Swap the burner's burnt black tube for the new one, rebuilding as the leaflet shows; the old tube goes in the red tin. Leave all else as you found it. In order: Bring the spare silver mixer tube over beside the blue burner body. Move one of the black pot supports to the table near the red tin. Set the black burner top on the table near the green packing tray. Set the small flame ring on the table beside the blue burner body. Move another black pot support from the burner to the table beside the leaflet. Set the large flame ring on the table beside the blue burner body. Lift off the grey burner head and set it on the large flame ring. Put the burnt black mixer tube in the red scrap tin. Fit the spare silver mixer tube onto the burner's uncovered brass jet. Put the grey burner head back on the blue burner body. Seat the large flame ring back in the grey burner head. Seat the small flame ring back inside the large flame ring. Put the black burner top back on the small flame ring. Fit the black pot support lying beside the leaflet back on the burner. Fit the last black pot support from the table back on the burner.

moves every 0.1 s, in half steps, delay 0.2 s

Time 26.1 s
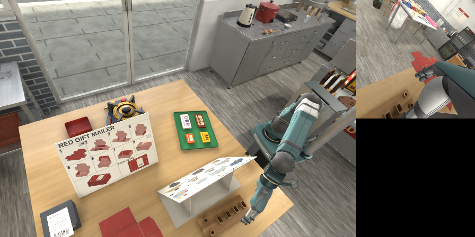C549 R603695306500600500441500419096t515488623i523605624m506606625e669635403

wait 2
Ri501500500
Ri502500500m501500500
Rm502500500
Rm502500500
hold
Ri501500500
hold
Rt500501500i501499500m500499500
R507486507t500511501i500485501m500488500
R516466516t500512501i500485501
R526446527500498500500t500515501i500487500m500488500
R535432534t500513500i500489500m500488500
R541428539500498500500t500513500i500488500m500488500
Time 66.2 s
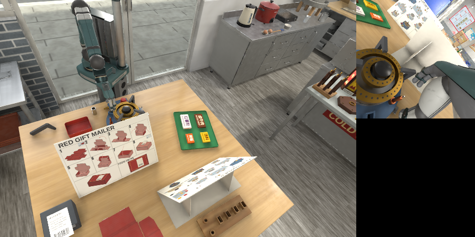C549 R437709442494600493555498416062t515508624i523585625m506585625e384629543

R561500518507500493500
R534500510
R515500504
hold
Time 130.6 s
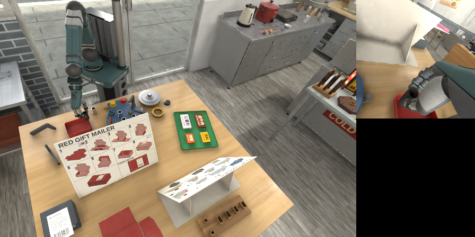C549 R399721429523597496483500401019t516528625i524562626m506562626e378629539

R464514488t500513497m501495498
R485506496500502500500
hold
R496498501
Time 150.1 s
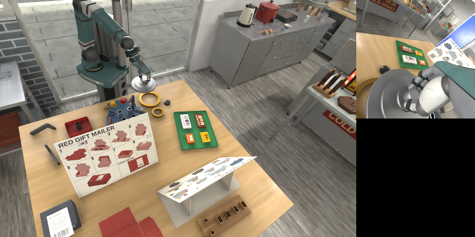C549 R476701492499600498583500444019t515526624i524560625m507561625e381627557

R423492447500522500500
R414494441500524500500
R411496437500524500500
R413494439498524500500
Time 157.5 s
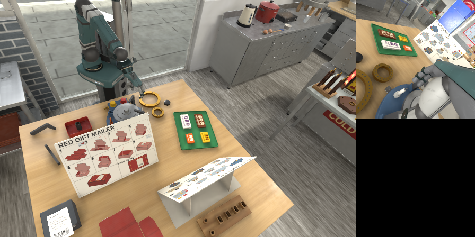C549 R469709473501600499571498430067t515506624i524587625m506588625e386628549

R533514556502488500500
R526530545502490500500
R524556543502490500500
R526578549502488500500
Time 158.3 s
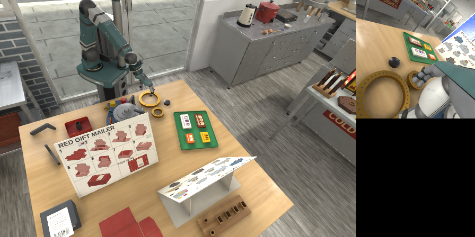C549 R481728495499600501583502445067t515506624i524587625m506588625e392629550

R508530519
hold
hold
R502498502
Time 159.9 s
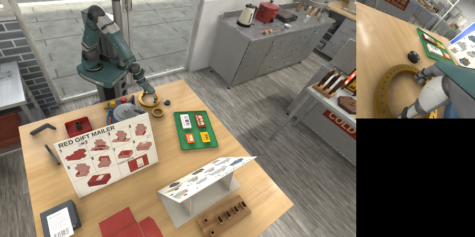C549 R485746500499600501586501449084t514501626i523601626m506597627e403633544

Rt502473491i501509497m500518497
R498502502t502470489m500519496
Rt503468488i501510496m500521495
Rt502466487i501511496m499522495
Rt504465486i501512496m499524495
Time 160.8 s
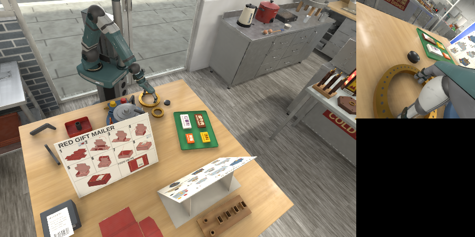C549 R485746500499600501586501449084t515501626i524602626m507598627e403633544

Rt504456479i501515494m498531491
Ri501515494m498532490
Rt504455478i501516493m498533489
Rt505454478m498534489
Ri501517493m498535488
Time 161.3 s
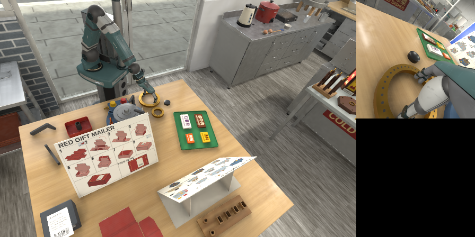C549 R485746500499600501586501449084t515502626i524603625m507599627e403633544

Ri501518492m498536486
Rt506453478m498537486
Rm498538485
Rt507453477i501518491m498538485
R502502500t507452477m498539484
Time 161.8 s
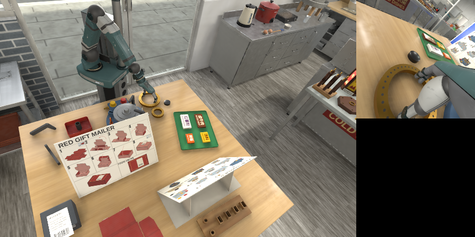C549 R484746501499600501586502449084t515503626i523603625m507600626e403633544

Ri502519491
Rt507452476i502519490
Rm497540484
Rt507451476i502520490
Rt507451476
Rt507451476
Ri502520490
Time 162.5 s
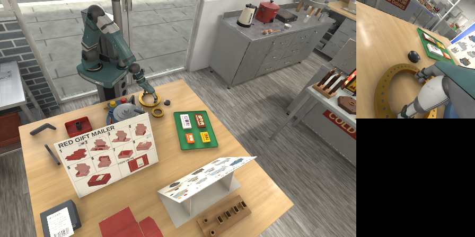C549 R484746500499600501586502449084t516503627i524604625m507601626e403633544

hold
Ri502520489
Rt506451477
Rm496538484
Rt505451477m496538484
hold
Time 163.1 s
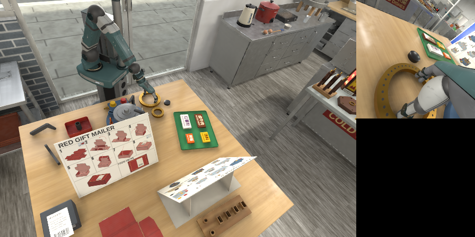C549 R484746500498600501586502449084t518505627i524606624m507603626e403633544

Ri502519489
hold
hold
Rt504451477m495538484
Rt504450477
hold
Rt503450476
Ri503519490
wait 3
Rm494538484
hold
Rt502450476
hold
R502498500i503518490
R500480500t501450476i503518490
R500456498t500450476i503518490
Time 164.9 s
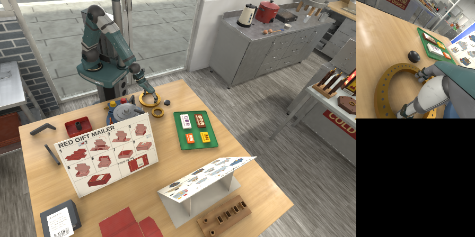C549 R484746501498600501586502449084t518505627i524606624m507603626e403633544

R495432493500502498500i503518490
R492422487500504498500t500450476
R490418481500506498500i503519490m495536484
R485420478500506500500
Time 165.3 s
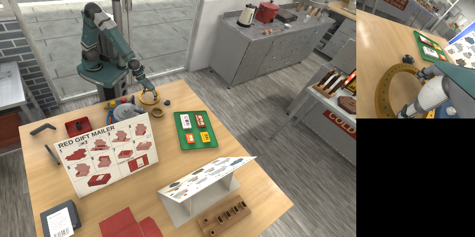C549 R484736499499600501585502448085t516505627i524605624m506604626e399631547

R485420478500506500500t501450476
R485422478500506500500
R485426476500506500500m496535484
R485434478498504500500
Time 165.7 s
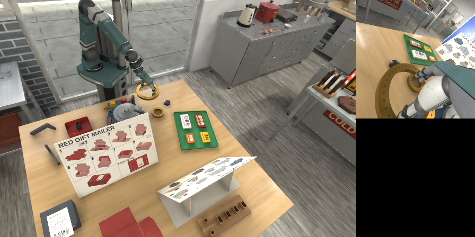C549 R481720495499600501583502444085t515505627i524606624m506605626e390628551

R486450482498504500500
R486464482500506500500
R483480476500508500500m497535485
R477490465500508500500i503519489
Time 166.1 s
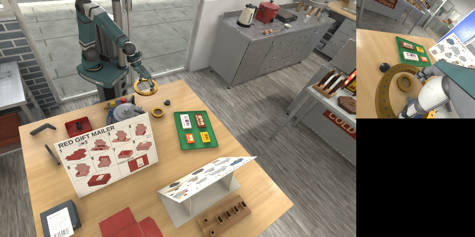C549 R478708490499600501581502441085t515505627i524605624m506605626e386627553

R466494454500512500500
R458494443500516500500m497536485
R453494435500518500500
R453496431498518500500
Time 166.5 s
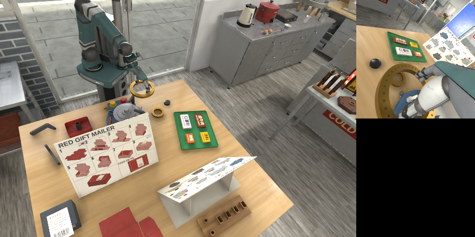C549 R472707482499600502575502434085t515505627i524605624m506605626e385627553

R453496431498516500500m498536484
R451494434498516500500i503520489
R451494434498518500500
R451496434500518500500
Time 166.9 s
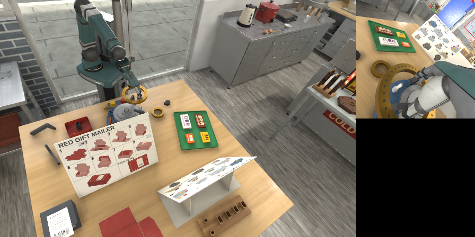C549 R463707468499600502566502425085t515505627i524606624m506605626e385628550

R451496432500516500500i502520489
R451494432498516500500
R451498436498514500500
R456502443498512500500
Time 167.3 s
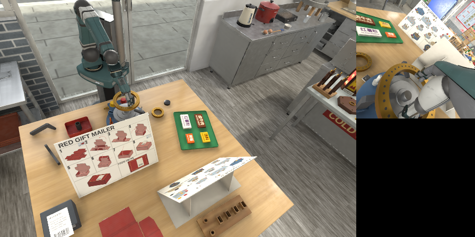C549 R453707453499600503556503417085t515505627i524606624m506605626e386629545

R471512461498508500500i501520489
R483522480500504500500
R491514493
R496502499
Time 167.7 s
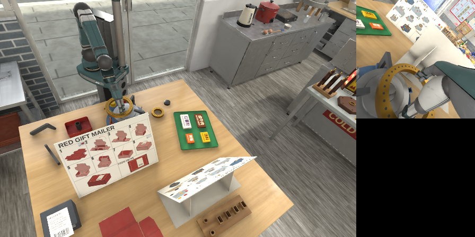C549 R446709443499600502549503413085t515505627i524606624m506605626e387630539

hold
Ri501520489
Ri501520489
R501504506494494501500i501520489
R502516512490488503500i501520489m499536485
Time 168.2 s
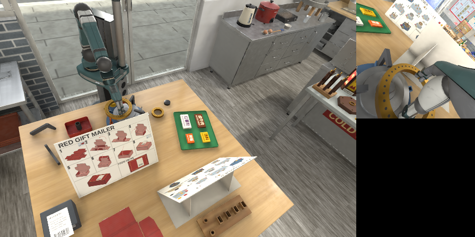C549 R445711443499600502549503413085t515505627i524606624m506605626e388630538

R504522512493486505500i501520489
R503522508495488507500t503450476i501520489
R505520505493484509500i501520489
R509516507493478511500i501520489
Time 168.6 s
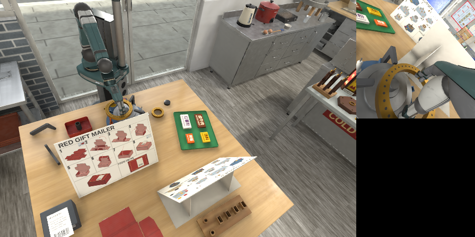C549 R446715444496600498555500416085t515505627i524606624m506605626e388630539

R516510512495482509500i501520489
R522504515498490502500
R524500517500496498500
R522500515501500496500i500520489
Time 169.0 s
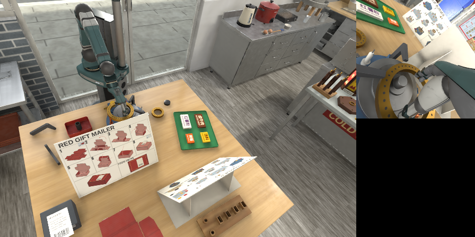C549 R447719445490599493566501424085t515506627i524606624m506605626e389631538

R520502514505508491500
R520502512508516487500
R511500509507514489500
hold
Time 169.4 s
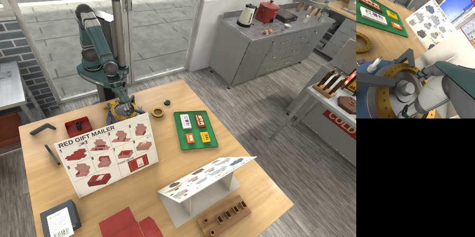C549 R452721448493600494565500424085t515506627i524606624m506605626e390631538

hold
hold
R502496500498498502500m500535485
R502500500498496502500
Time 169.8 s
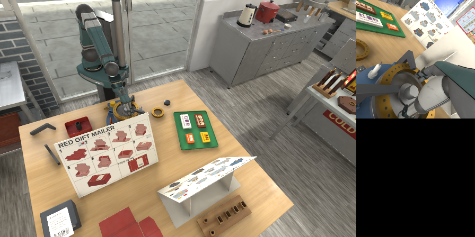C549 R454722449497600498560500420085t515506627i524606624m506605626e391631538

R500504500i499520489
R498506502
R498506502
R500506500
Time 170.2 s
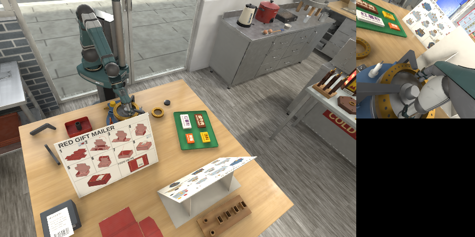C549 R454723449496600497561500421085t515506627i524606624m506605626e391631537

R500502500
hold
hold
hold
Rt501487496i500494500m500499499
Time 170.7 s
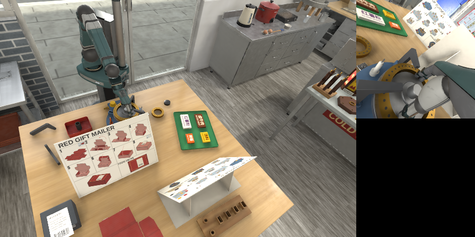C549 R454725449496600497561500421085t515506627i524606624m506605626e392632536

Rt500495497i500490501m500492499
Rt500497497i500486501m500490499
Rt500498499i500492501m500488500
Rt500500499i500494500m500494500
Ri500499500m500499500
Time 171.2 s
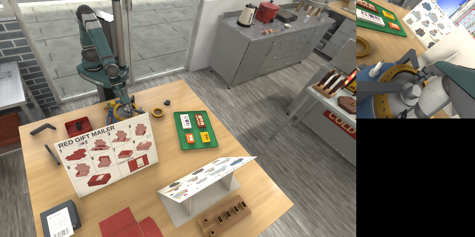C549 R454724449496600497561500421077t515504625i524595625m506597625e391631537

Rt500512500i499493500m500496500
Rt500499500i500499500m500498500
hold
R500500500
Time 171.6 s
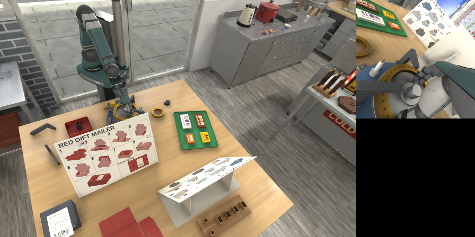C549 R454724449496600497561500421067t515508624i524589625m506591625e391631537

hold
hold
R500474500
R502446502
R513430506500496500500
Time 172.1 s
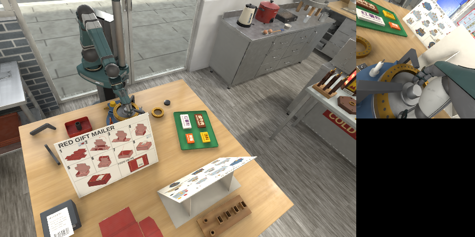C549 R454724449496600497561500421071t515504624i524590625m506590625e391631537

R528430513500494500500t500494500i500505500m500505500
R557454523502490500500t500488500i500512500m500512500
R581478534502486498500
R587494535502486498500m500507500
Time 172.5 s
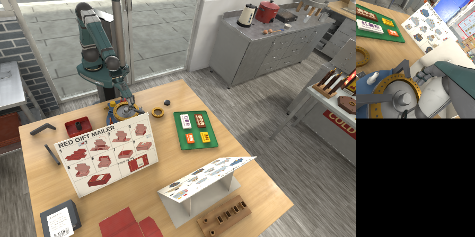C549 R457711451496600497563500423074t515502624i524591625m506591625e390630541

R579498534502488498500
R558500527502492498500
R541502519500494498500
R537508517500494498500
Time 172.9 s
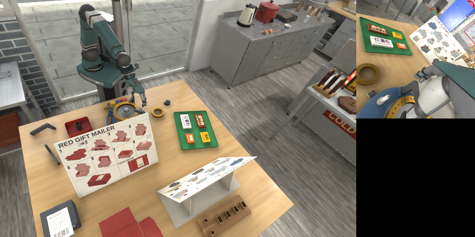C549 R474708457497600498571500429096t515491624i524602625m506602625e395631539

R539514517502494498500
R541524519502494498500
R543532519502494498500
R549550522502494498500
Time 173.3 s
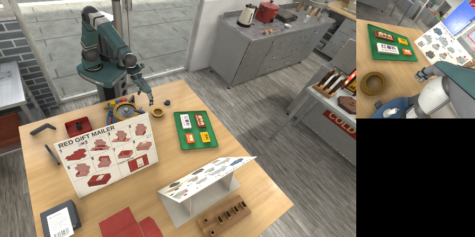C549 R482710461498600498574500433096t515491624i524602625m506602625e399633538

R555566523502492498500
R553580523500492498500
R549584524500492498500
R541572521
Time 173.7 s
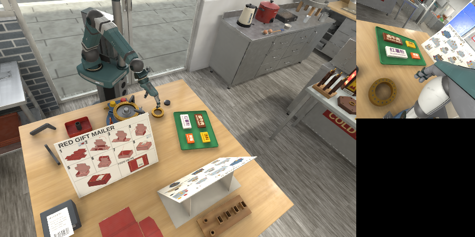C549 R493720465499600499577500436096t515491624i524602625m506602625e406636535

R530554514502496498500
R517530508
hold
R500500502
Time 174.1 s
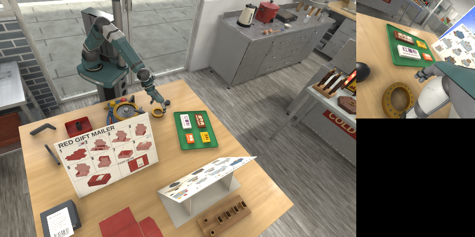C549 R502736469500600500580500440096t515491624i524602625m506602625e414642531

R498498502500500500500
R500502500
R500520498
R498538498
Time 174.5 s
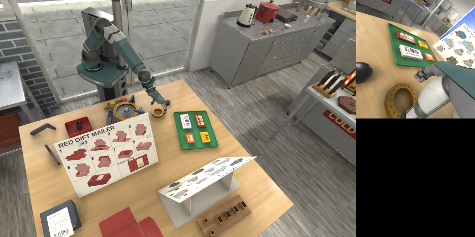C549 R503737470500600500580500440096t515491624i524602625m506602625e415643531

R498542500
R498536500
R500522500
hold
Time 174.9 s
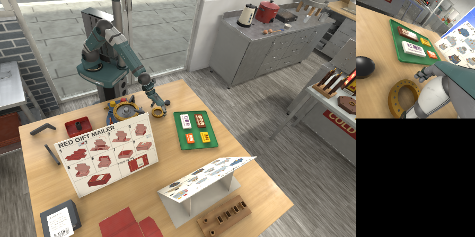C549 R502744470500600500580500440096t515491624i524602625m506602625e417645529

hold
Rt500505500i500495500m500495500
hold
Rt500505500i500495500m500495500
